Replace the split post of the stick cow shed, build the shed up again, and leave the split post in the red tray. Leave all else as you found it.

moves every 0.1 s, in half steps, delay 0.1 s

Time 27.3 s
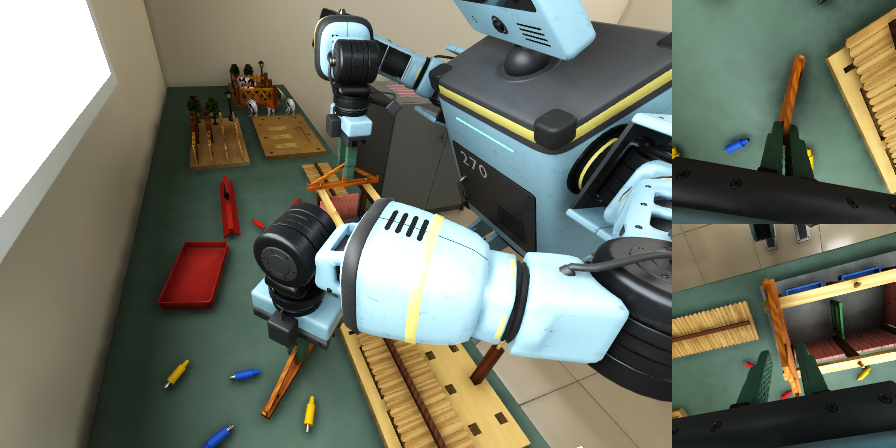C538 R511584404500600500533500405030e502528481 L494611314500600500590500456005e566546288

hold
R500500500500500500470 L500502500500500500525
hold
hold
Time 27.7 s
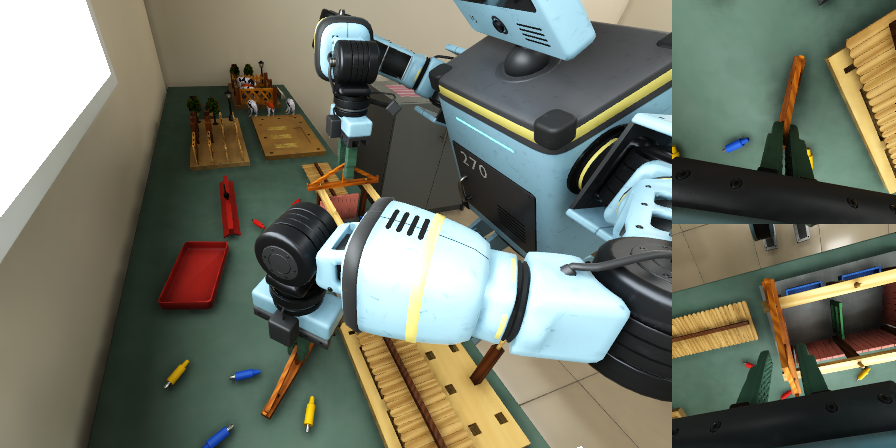C538 R511584404500600500533500405029e502528481 L494611315500600500590500456009e566546288

hold
hold
hold
R500498500 L500496500
R500488500 L500476500e503480500
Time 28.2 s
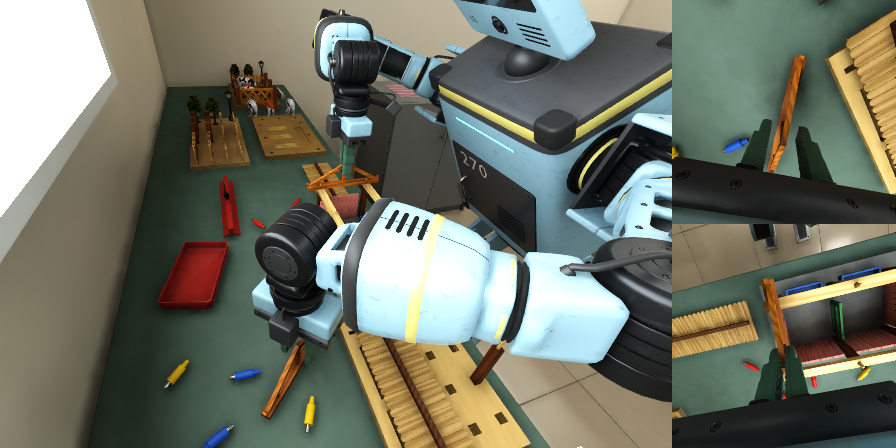C538 R511584404500600500533500405005e502528481 L494612315500600500590500456030e566546288

R499474501 L501456504500502500500
R494462505 L515440522500512500500
R482460513500504500500 L532434541500522500500
R458490531500508500500 L547430557500530500500
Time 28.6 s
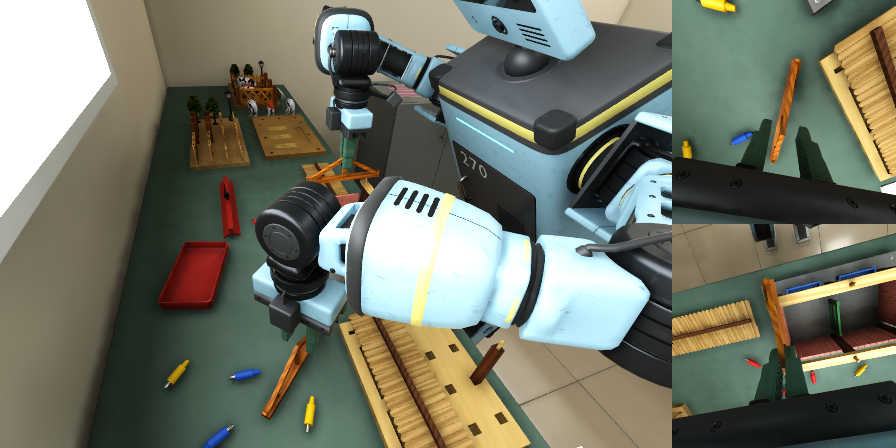C538 R510578405500600500532500405005e503525482 L496602318500600500587500451030e568540288

R434528549500512500500 L555434566501534499500
R422550557499514499500e503534557 L556438573500538497500
R422552557500514500500e506528551 L558440575500538497500
R424550556500514500500 L560442578501540499500
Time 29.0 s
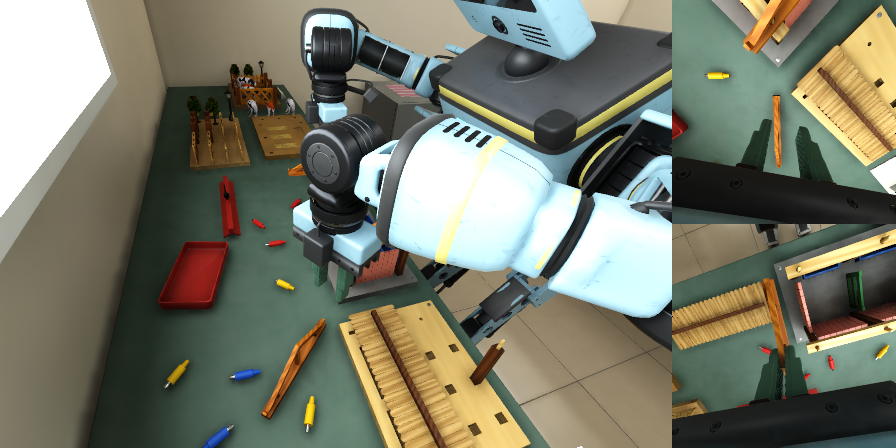C538 R498582413501600500525500403005e503530491 L506589330500600500574500433030e570534287

R424550556500514500500 L563446578501542499500
R424550556500514500500 L562450579500542497500e494468517
R425552555500514500500 L560458578500540497500e491464522
R431554549500512500500 L551468565501534499500e491474519
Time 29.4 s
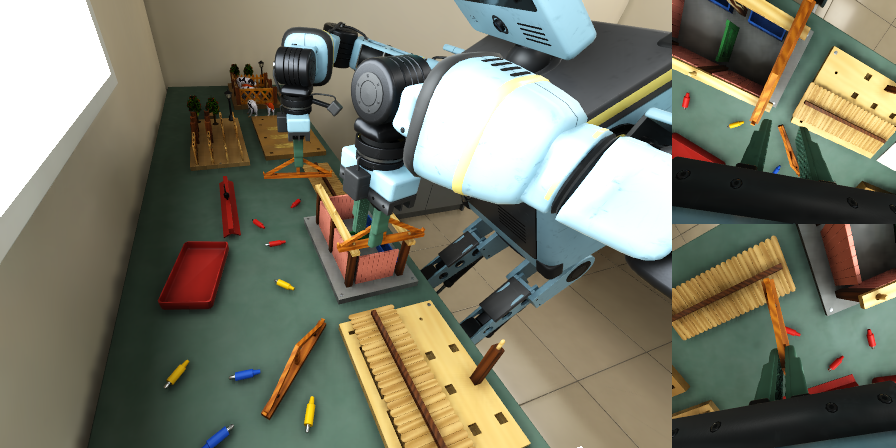C538 R480594427501600500513500401005e505539501 L521576349501600500547500412030e569526290

R443558541501510501500 L539478548501526499500
R464564525501506501500 L521490526
R484562509 L505496509500504500500
R496544501 L500500500
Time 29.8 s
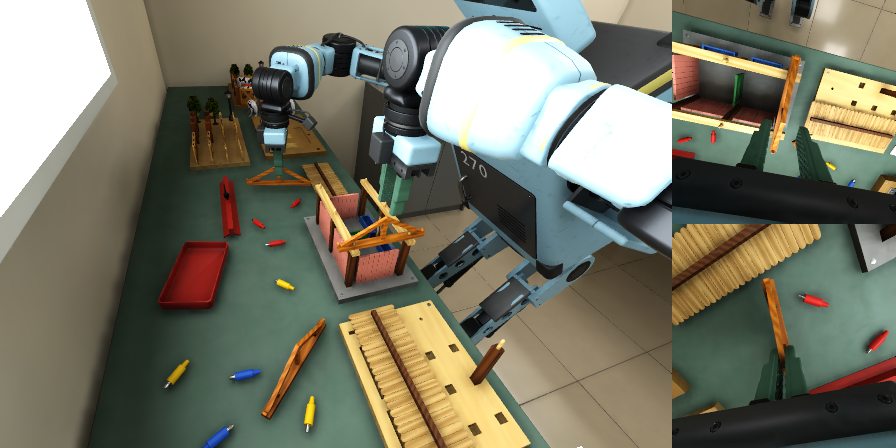C538 R469607435501600500507500400005e505545503 L528572358501600500533500405030e568524292

R500524500
R501510499
hold
hold
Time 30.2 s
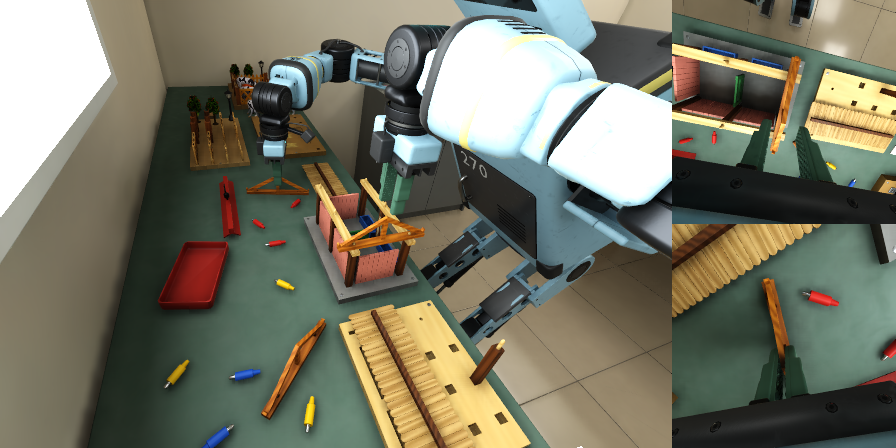C538 R469612435500600500508500400005e505546503 L528572358501600500532500405030e568524292

hold
L500526500
L500550500501500499500
L500554500
L500544500
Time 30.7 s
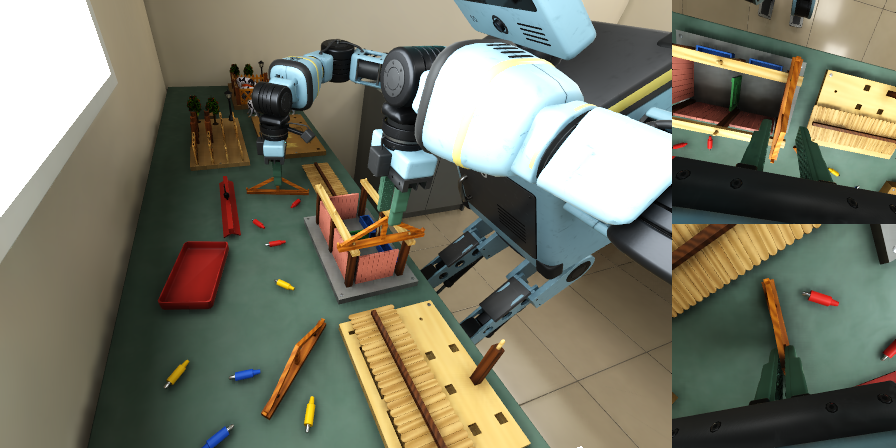C538 R469612435500600500508500400005e505546503 L528580357501600501532500405030e567528291

L500526500
L500510500
hold
hold
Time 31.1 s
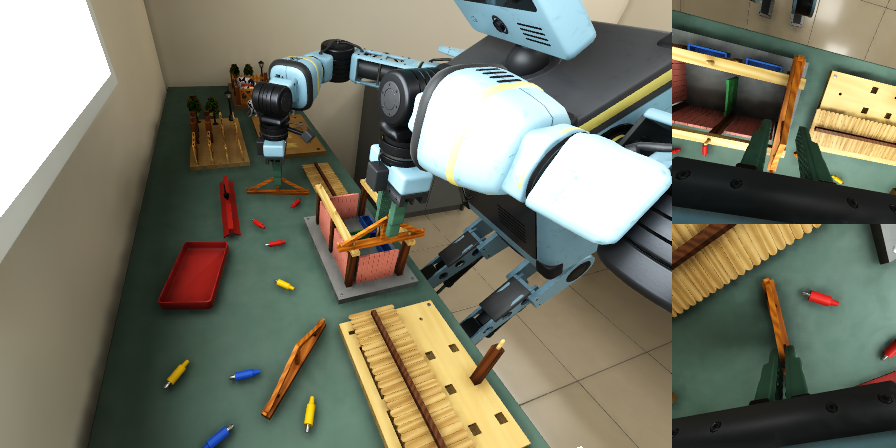C538 R469612435500600500508500400005e505546503 L528583358501600501532500405030e567530291

R501504499499500499525 L500500500500500500470
hold
hold
R500500500
hold
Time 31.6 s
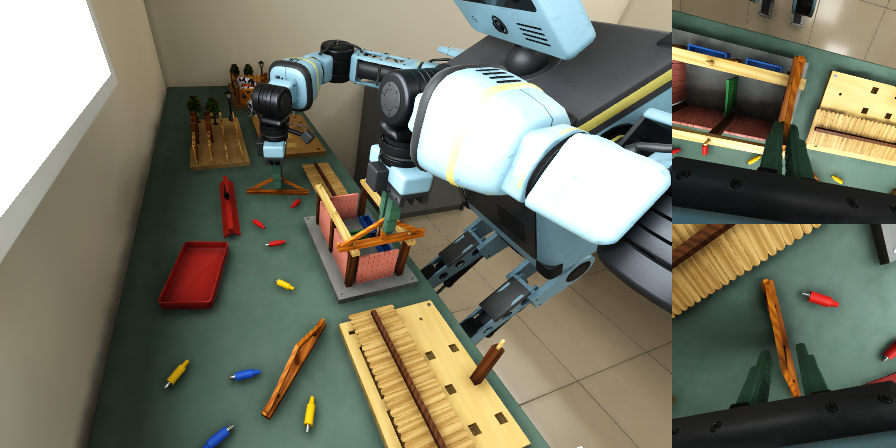C538 R469612435501600500508500400030e505547503 L528583358501600501532500405006e567530291

hold
R500496500 L500498500
R500474500e503482503 L500488500
R507450496500496500500e501470499 L497474500
R529436476500476500500 L492456497500498500500
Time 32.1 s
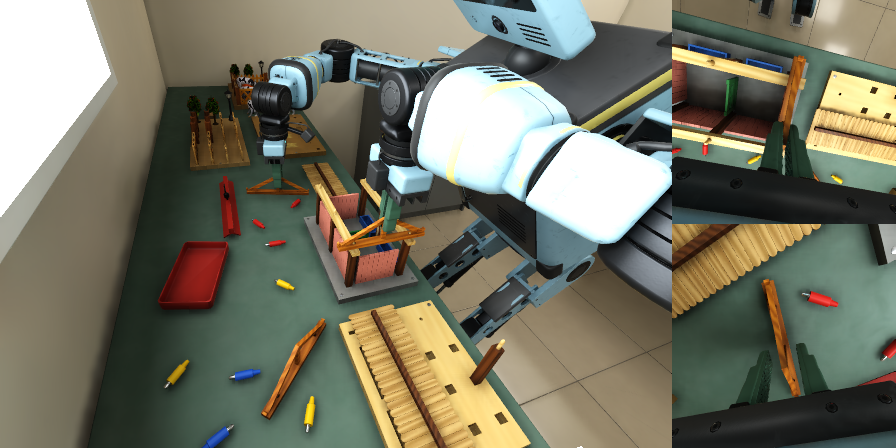C538 R469609435501600500508499400030e505543503 L528581357501600501532500405005e567529291

R554436453501456501500 L483444491500496500500e504470510
R571440438501442501500 L456448475500492500500e500476511
R578444434500436500500 L425460460500488500500e488490516
R579448433499434499500 L409472451499486501500e482496519
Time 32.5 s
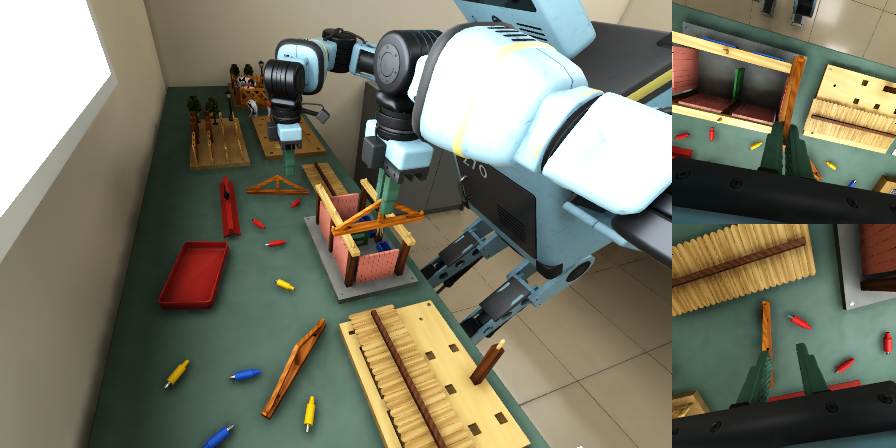C538 R479597426500600500535500406030e504539499 L523572355501600501535500406005e568525292

R579452433499434499500 L406484451499484501500e478498523
R579458433500434500500 L409508451499484501500e475508523
R579466433500434500500 L414536454499486501500
R578474431500436500500 L425566460499488501500
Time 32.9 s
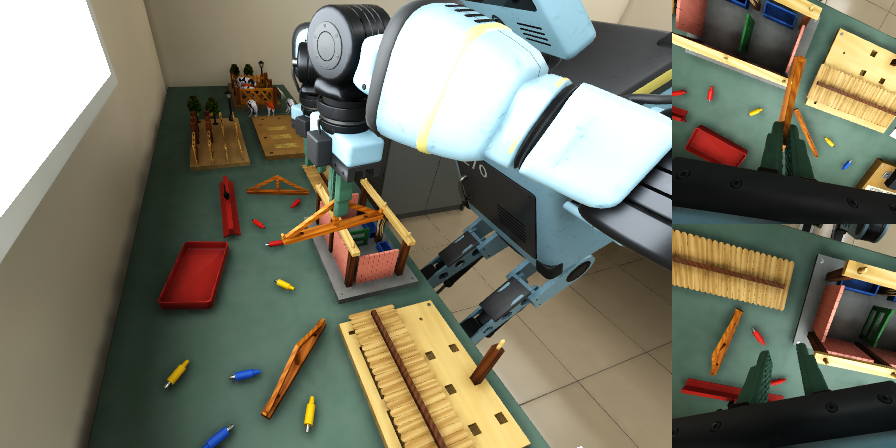C538 R497586412500600500576500435030e502533489 L504568345502600501546500411005e563525297

R578478431500436500500 L438584468499490501500
R579484433499434499500e498484423 L449596474500492503500
R579490433499434499500 L456600475500492503500
R579494433500436500500 L463598480499494501500
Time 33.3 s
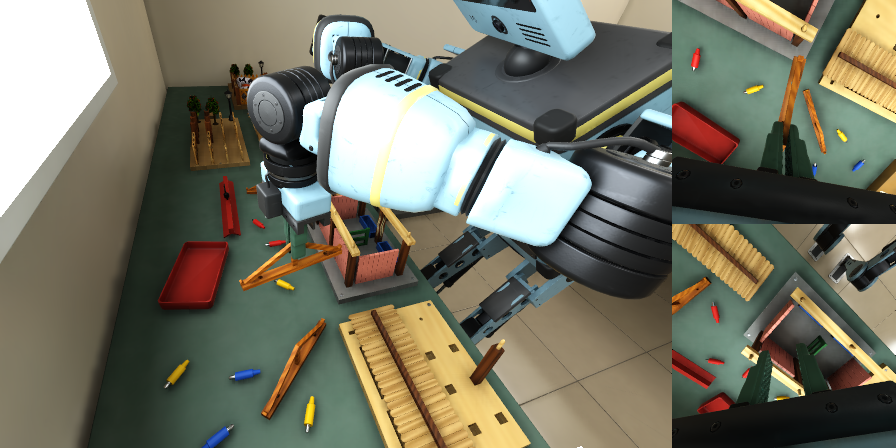C538 R516581395500600501599500485030e501529468 L489587337501600501553500415005e556537301

R576496435500438500500 L471594486499496501500
R563496445499448499500 L483584491
R549498458499460499500 L493570495
R526498479497478500500 L497546500
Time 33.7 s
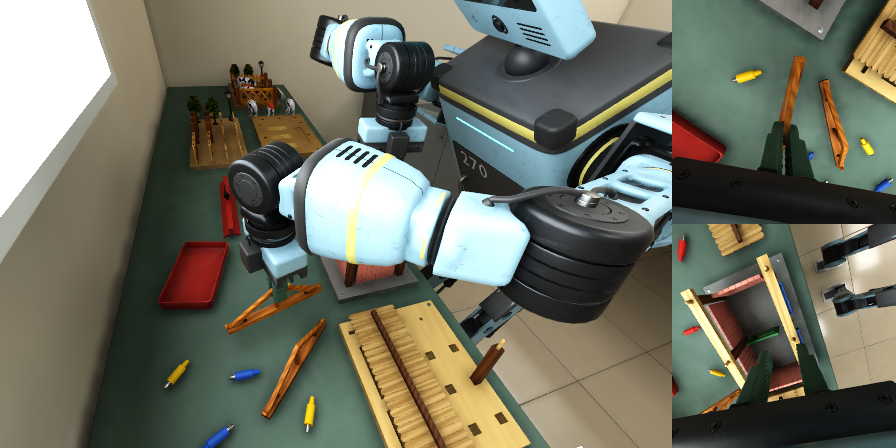C538 R530580383499600501597500523030e502529455 L484605334501600500555500417005e553544302

R507500493 L499526501
R500500500500500500500 L500510503500498500500
hold
hold
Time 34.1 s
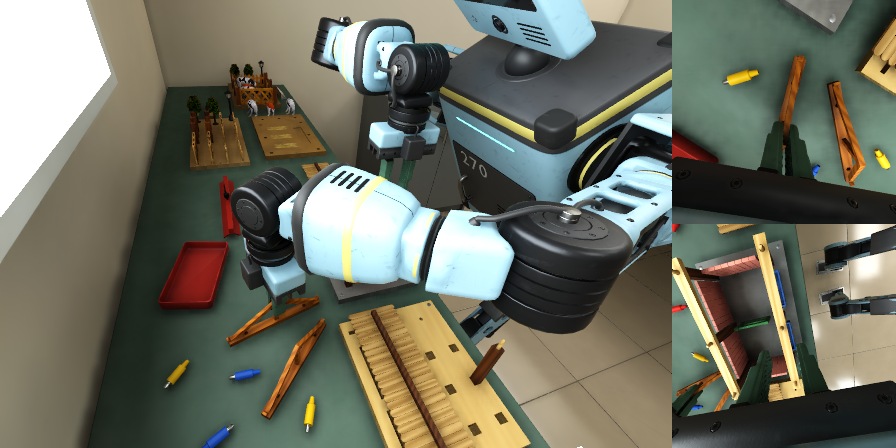C538 R534580380499600500594501533030e503529451 L483611334501600500556500417005e553548303

hold
R499518501e500502500
R499538499
R500548497
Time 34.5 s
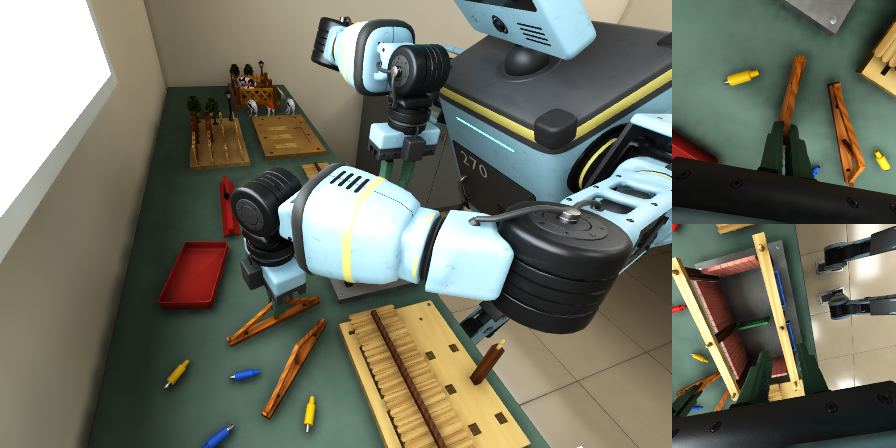C538 R533583380499600500594501533030e502530451 L483612334501600500556500417005e553548303

R501548499
R500542500
R499534501500502500500
R500518500
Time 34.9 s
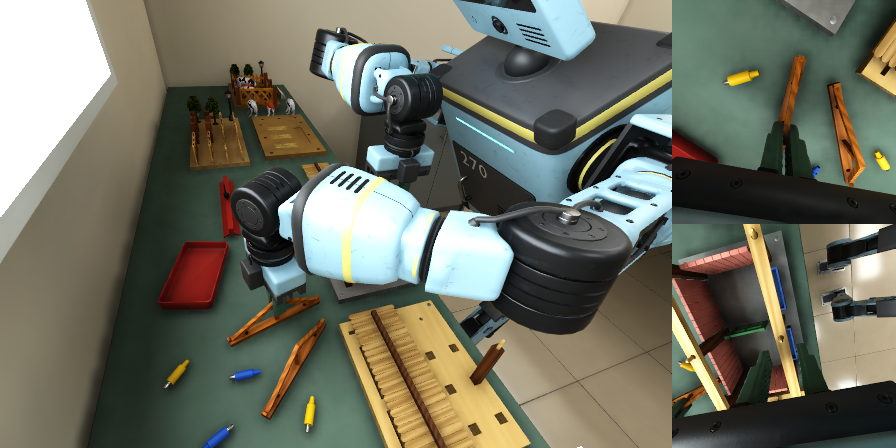C538 R534591380499600500594501533030e502535451 L483612334501600500556500417005e553548303

hold
R500500500
hold
R500500500500500500479 L499502499500500500525
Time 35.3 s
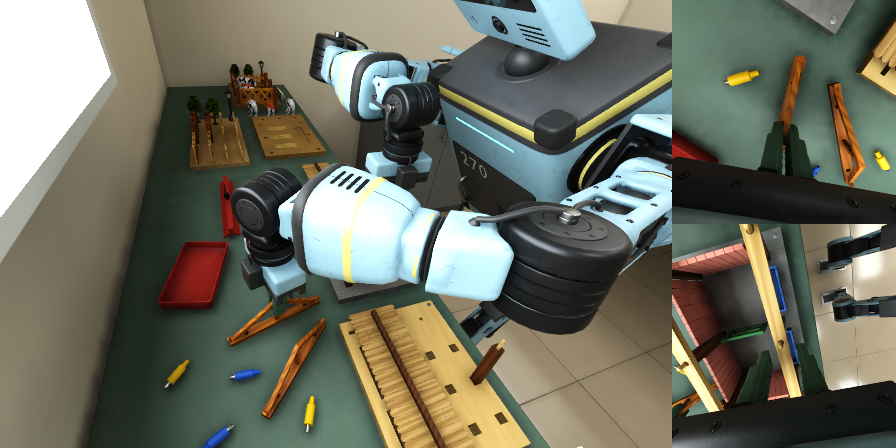C538 R534594380499600500595500532030e501536451 L483611334501600500556500417005e553548303

hold
L500500500
hold
R500498500
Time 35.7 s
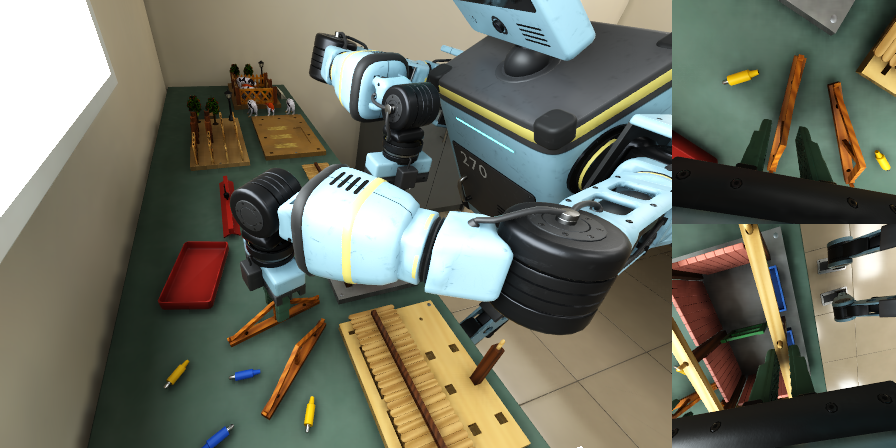C538 R534594380500600500595500532013e501536451 L483612334501600500556500417030e553548303

R500488500
R500478500
R500468500
R498462504e502478509 L500496500
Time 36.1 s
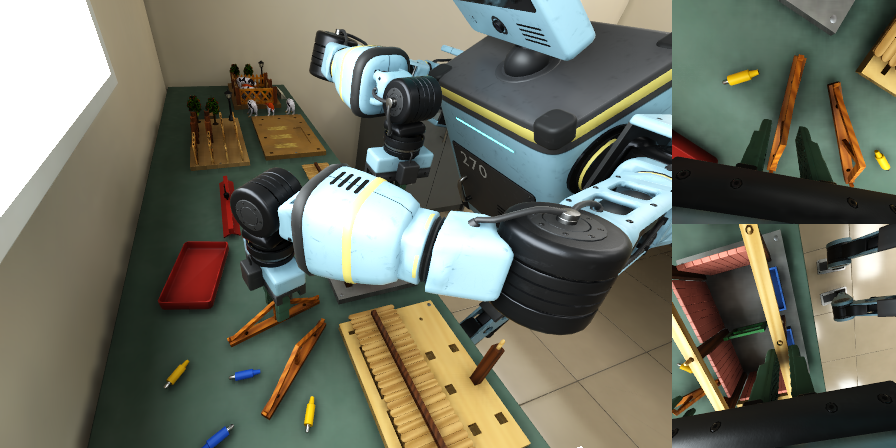C538 R534589380499600500595501532013e502534451 L483612334501600500556500417030e553548303

R491454519e500472527 L500478500
R481450542e498472548 L504456504500498500500
R470462568e492486578 L520438522500486500500e510462493
R461476587e491498597 L536430540500472500500e515452489
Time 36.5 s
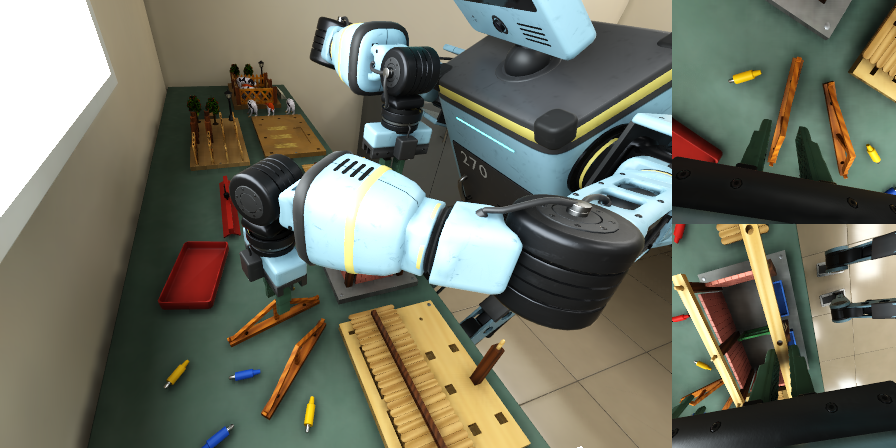C538 R531581386499600500595501532013e502530456 L484605334501600500558500418030e553546302

R455484596e497504606 L551430556500460500500
R456484597e504504608 L562434565500452500500
R458484596 L566438569500448500500
R456484594 L570444574500446500500
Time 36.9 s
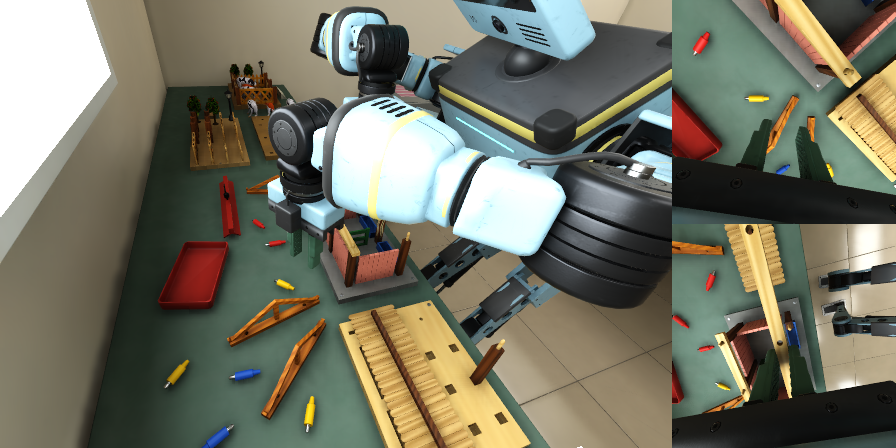C538 R521577407500600499595500532013e501530479 L496590347500600500580500440030e557535300

R456484594 L573456577500444497500
R456484594 L576466580500442497500
R455484596e538510595 L576480583501442499500e499464520
R458484596e543510591 L577492584500440500500e497460527
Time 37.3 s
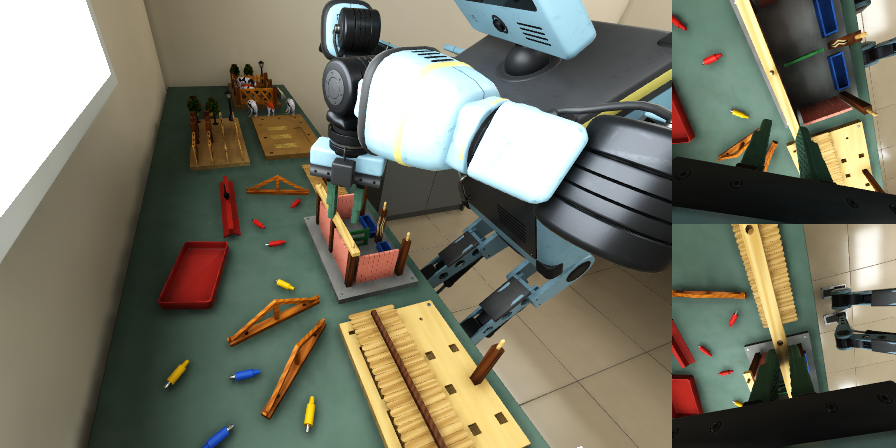C538 R511573427500600500595500532013e506533501 L512581363501600500597499478030e558527302

R458482596500498500500e546514583 L577504581500440500500
R458484590e545516573 L574512578501442499500
R464486576 L562514565501452499500
R472490558 L545510549501464499500
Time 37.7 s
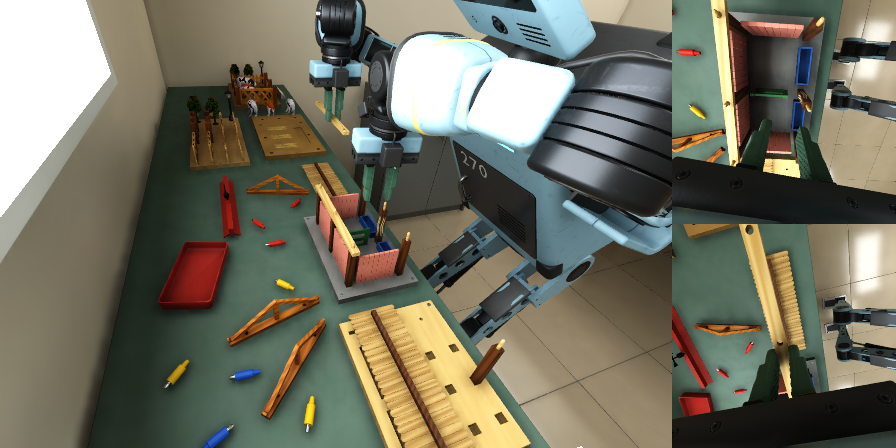C538 R502570447500600499594500533013e516536519 L528582381501600500598499520030e557520309

R485494530 L524506527501480499500
hold
R500500500
L499500499500500500500
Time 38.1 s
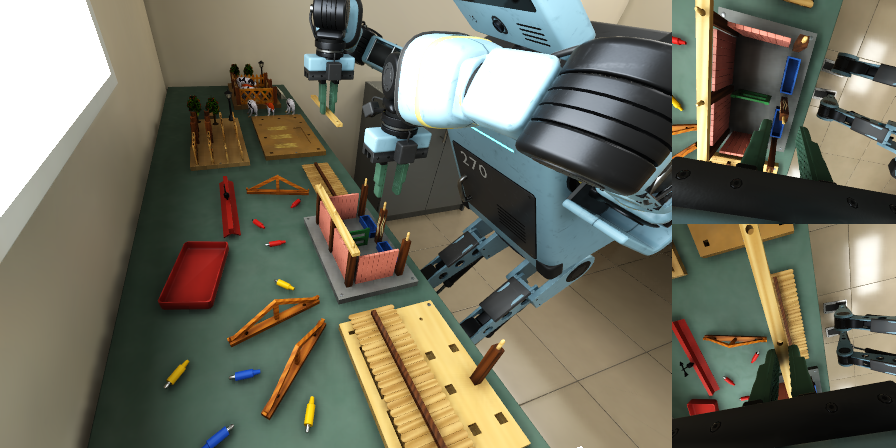C538 R499569453500600500594500533013e519538524 L532583385501600500595499532030e555518313

hold
L500502500
L500516500
L500534500
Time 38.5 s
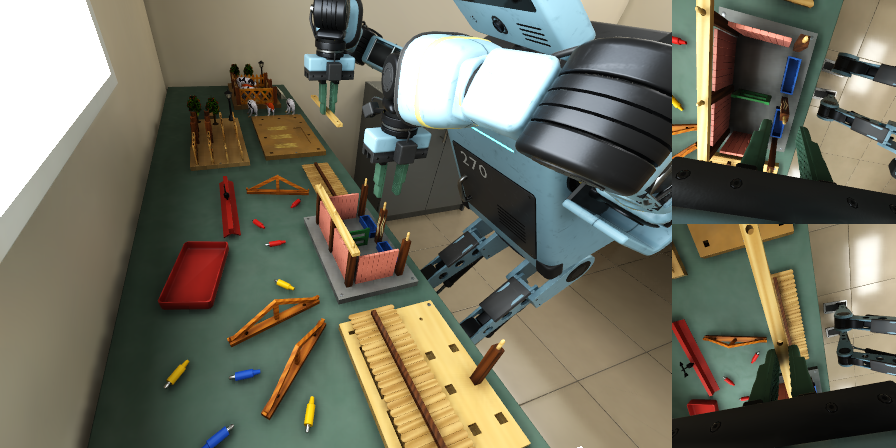C538 R499569453500600500594500533013e519538524 L532584385501600500595499532030e555518313

L501546501
L501548501501500501500
L501542499
L501532499
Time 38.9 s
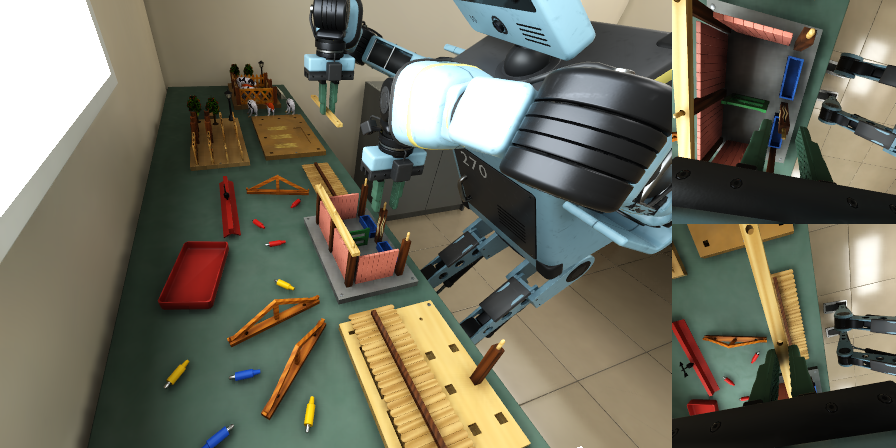C538 R499569453500600500594500533013e519538524 L533594386501600500595499532030e553522313

L500518500
hold
hold
L500500500
L500500500500500500479
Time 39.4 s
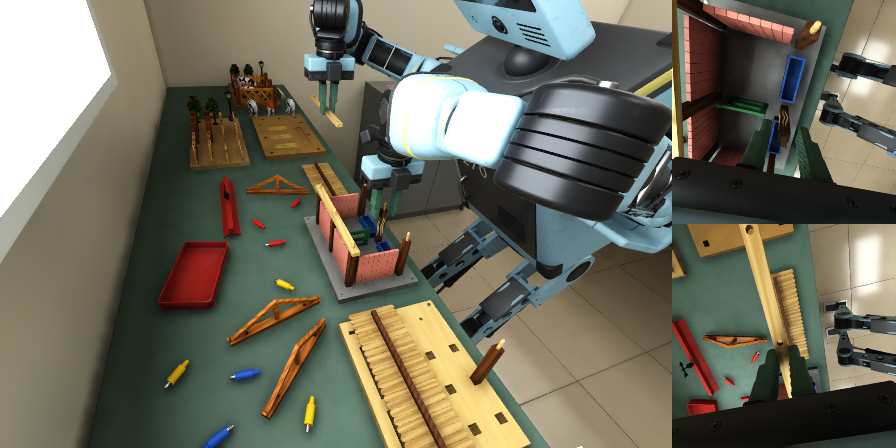C538 R499569453500600500594500533013e519538524 L533597385501600501595499532030e552525313

hold
hold
hold
L500498500
L500488500e504486502
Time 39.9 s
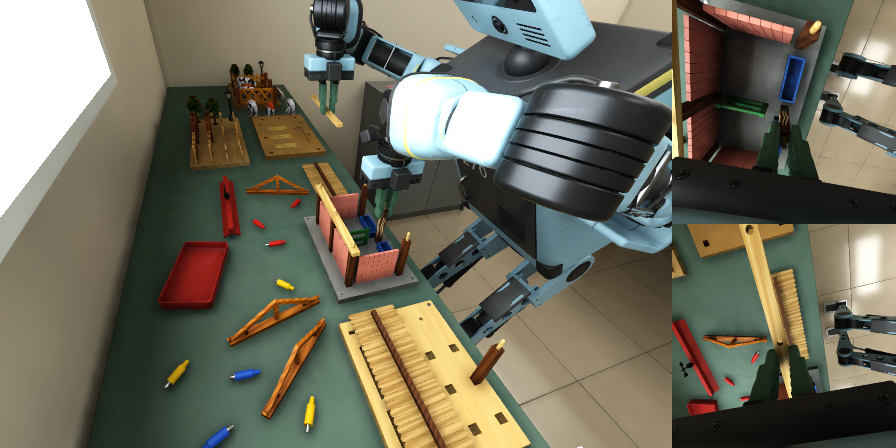C538 R499569453500600500594500533013e519538524 L533597385501600501595499532012e552525313

L499472499
L496448498
L490428498501500501500
L473410495503500506500
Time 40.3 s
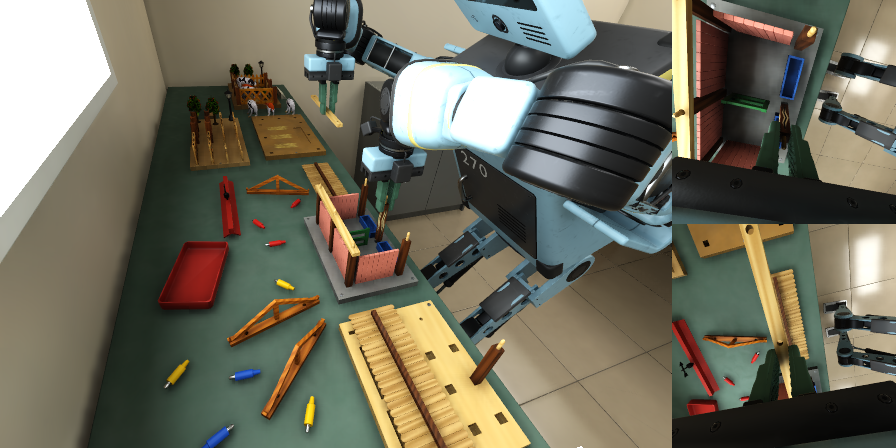C538 R499569453500600500594500533013e520538524 L532591385501600501595499532011e554521312

L457402488504502507500
L438408483507504510500e520472492
L423422481509506513500e514482495
L405454476511506517500
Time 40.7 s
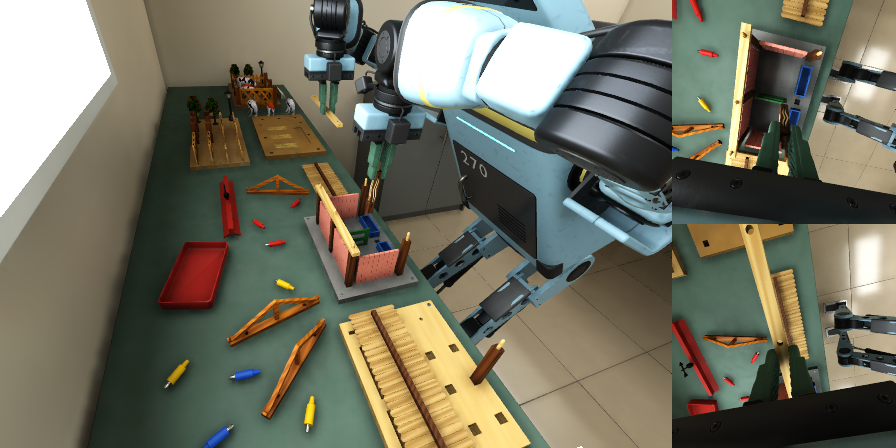C538 R499569453500600500594500533013e520538524 L523571383495600504595503531011e558514311

L391486473512506519500
L387512471512506519500
L388528472513506520500
L389538474512506522500e482542498
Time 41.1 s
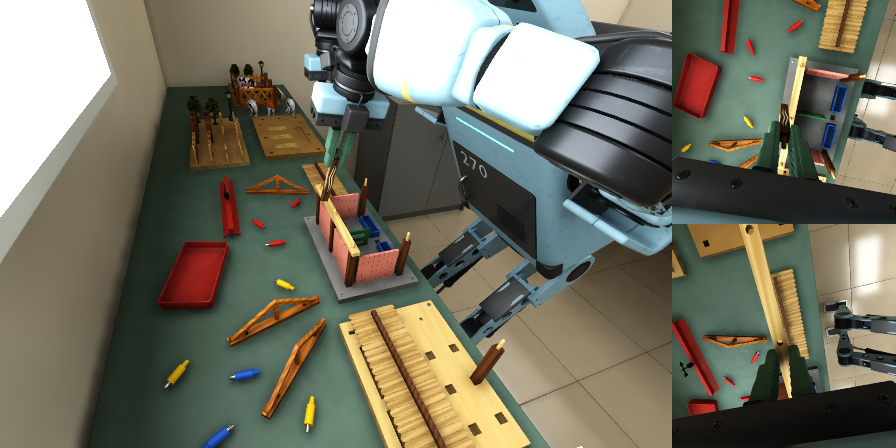C538 R499569453500600500594500533013e519538524 L501566377483598513595513527011e557518309

L391540473512506522500
L391540473510508520500
L389540474512508519500
L389540474513506520500
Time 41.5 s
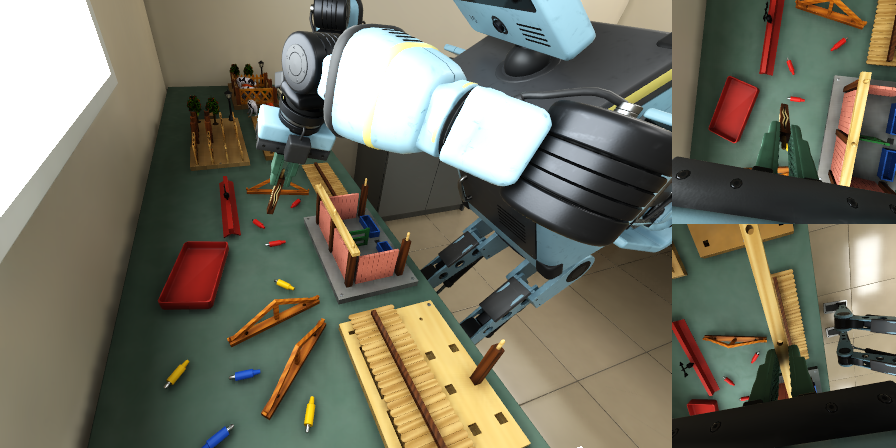C538 R499569453500600500594500533013e519538524 L474574371469592524594526524011e551532310

L392540474512506522500
L395542474512506522500
L402548479512506519500
L433558486507504513500
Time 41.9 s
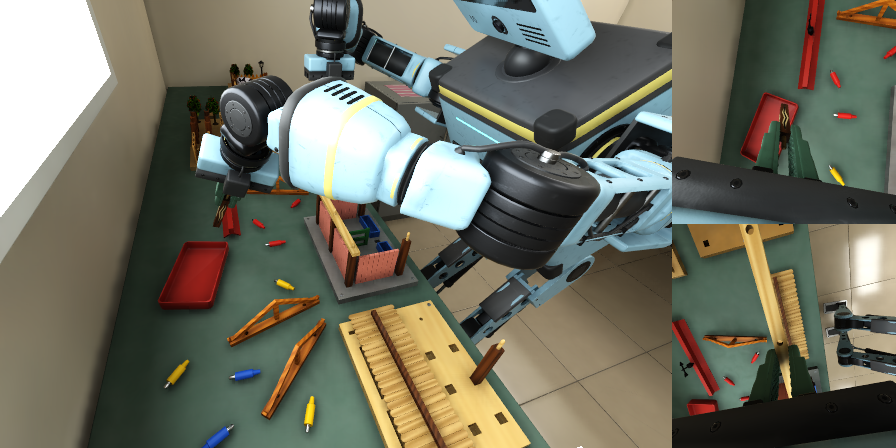C538 R499569453500600500594500533013e519538524 L452583365457584534590537522011e545544317

L465560494504502507500
L486538499
hold
hold
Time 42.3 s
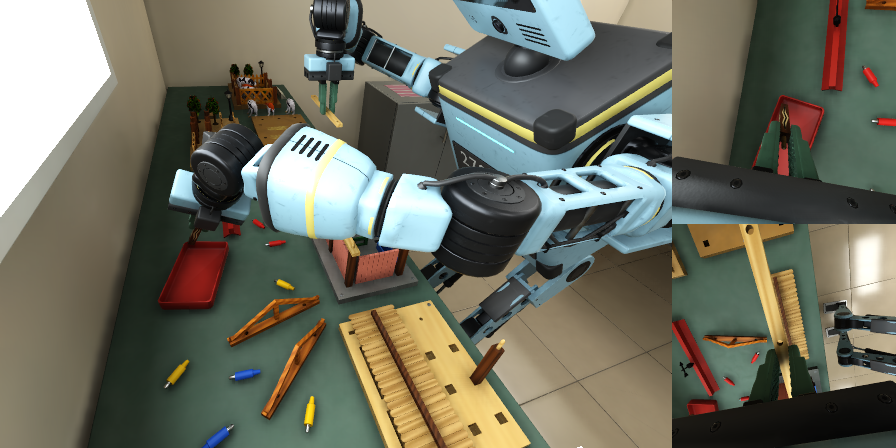C538 R499569453500600500594500533013e519538524 L444592363454581537589540522011e544550321

R500500500
L500504500
L497520503
L496538504
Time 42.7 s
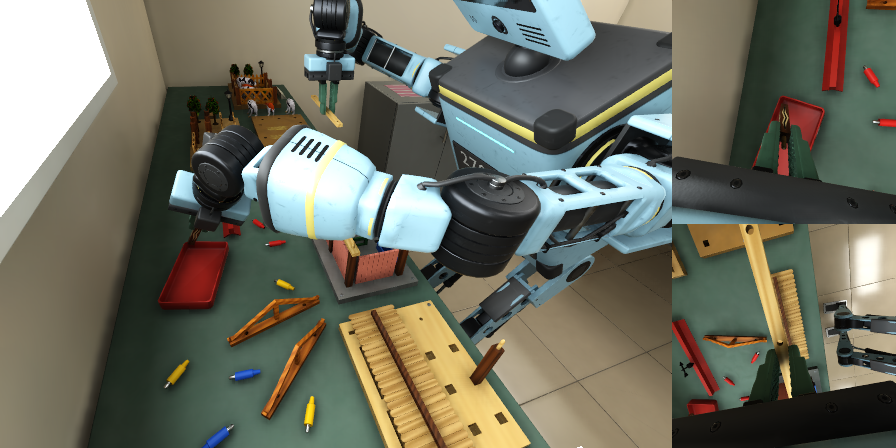C538 R499569453500600500594500533013e519538524 L444593363454581537589540522011e543551321

L496540496499500501500
L498532483
L501526475
L500524473
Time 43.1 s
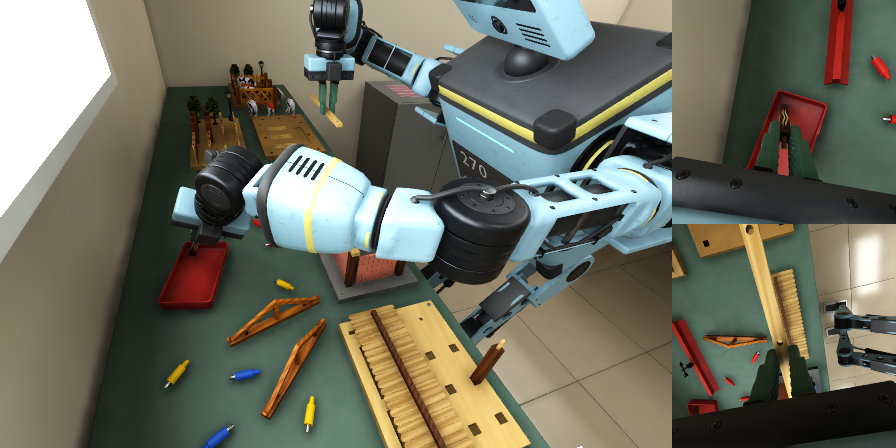C538 R499569453500600500594500533013e519538524 L444601361453581536588541522012e544555320

L498526472
L497528473
L495530474
L495530477
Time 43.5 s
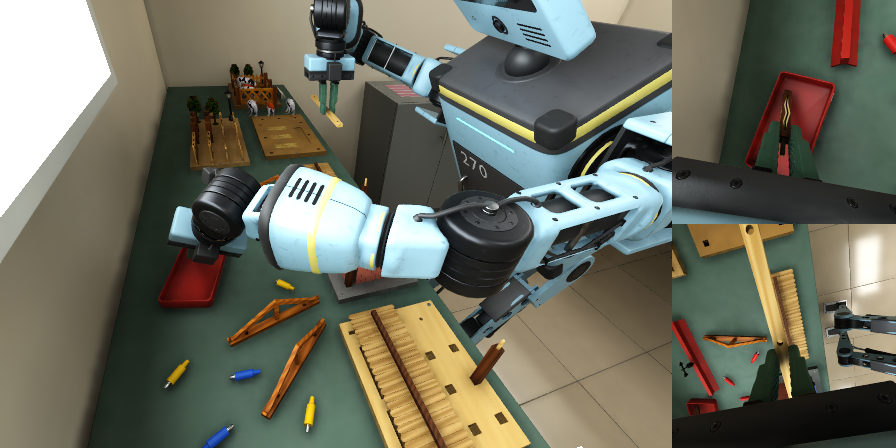C538 R499569453500600500594500533013e519538524 L443605356453580537588541522012e544557319

L495530480
L494526481
L494524484
L493522487
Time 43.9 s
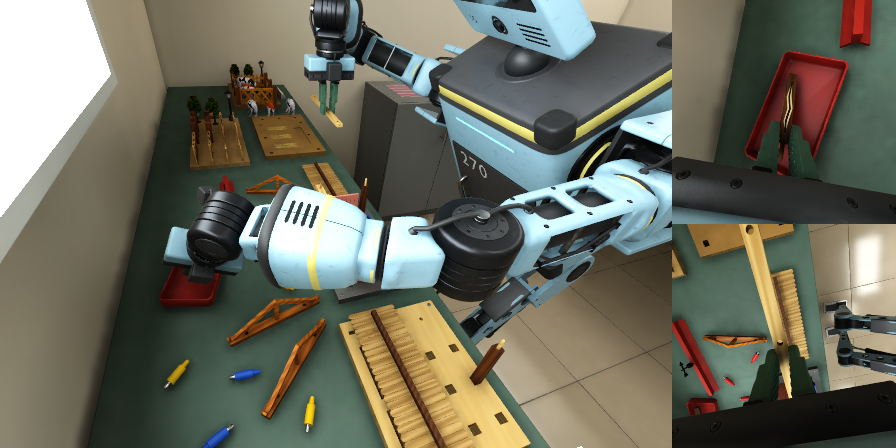C538 R499569453500600500594500533013e519538524 L442611351453580537588541522012e544561321

L493520490
L493518490
hold
hold
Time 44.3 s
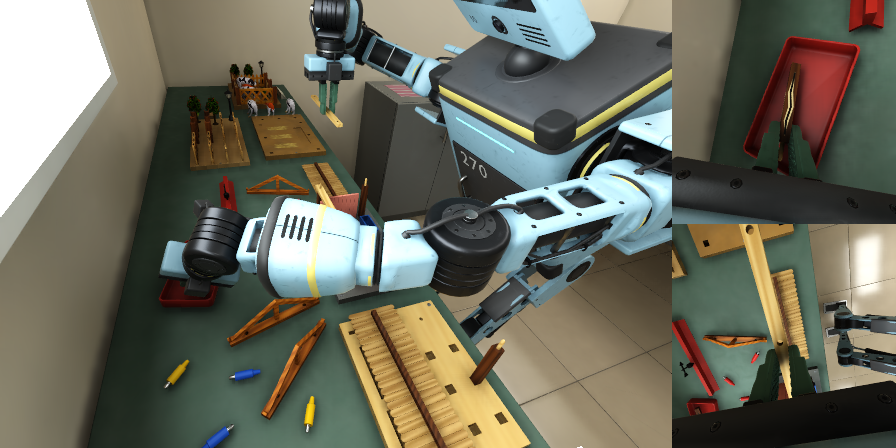C538 R499569453500600500594500533013e519538524 L441615349453581537588541522012e543563325

hold
L500502500500500500509
hold
L500500500
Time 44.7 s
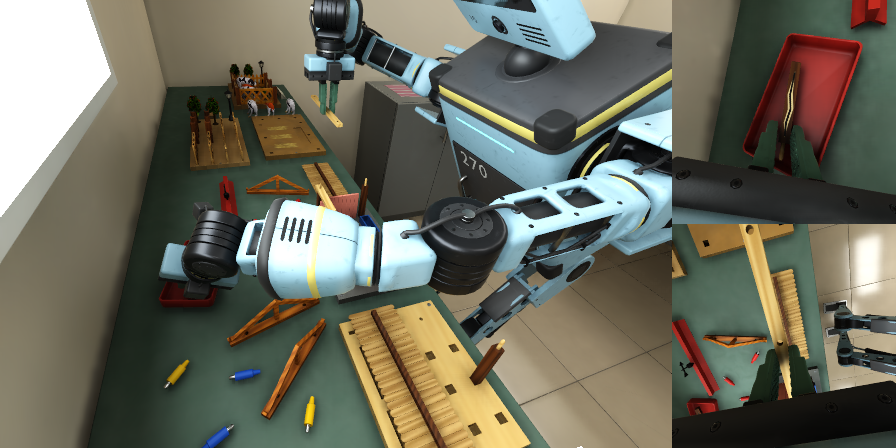C538 R499569453500600500594500533013e519538524 L441615349453580537588541522020e543563325

hold
L506490495
L519470485
L541454476496506498500
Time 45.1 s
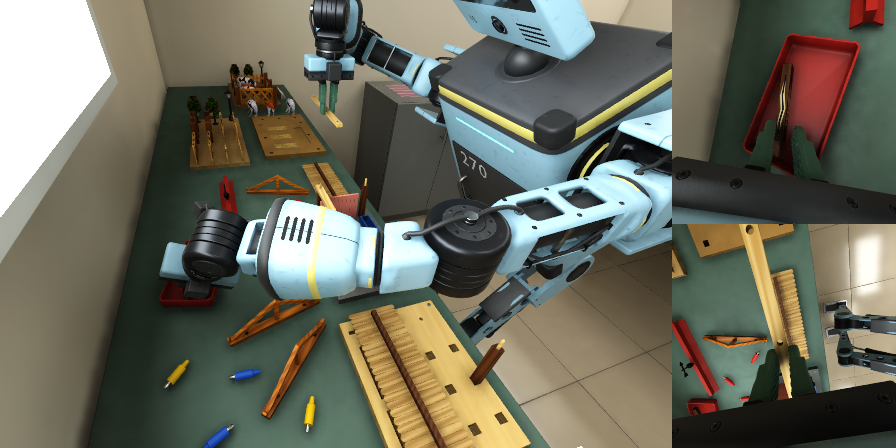C538 R499569453500600500594500533013e519538524 L442613347453581537588541522021e544561320

L568446473492518497500
L589448470487528498500e550456403
L603456468483534496500
L613466467482536495500
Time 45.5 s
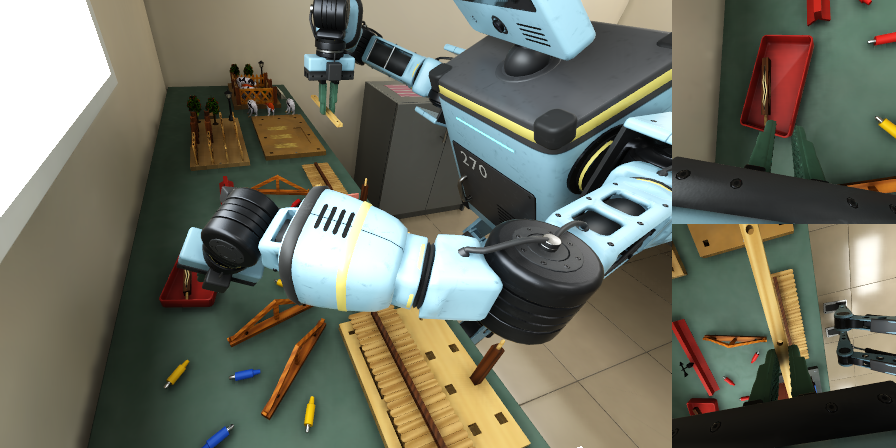C538 R499568453500600500594500533013e519538524 L457603342460584537591541506021e552555304

L618474466482538495500
L618476463480540493500
L618476463480540493500
L618478463480540493500
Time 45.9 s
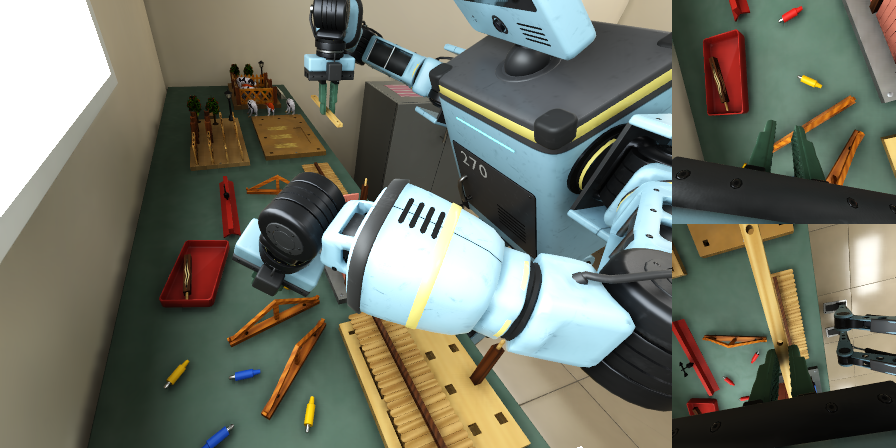C538 R499569453500600500594500533013e519538524 L485596333474591533589536471021e570548284

L618478463480538493500
L618476463480538493500e573478458
L616476461482540495500e572476464
L616478461480540493500
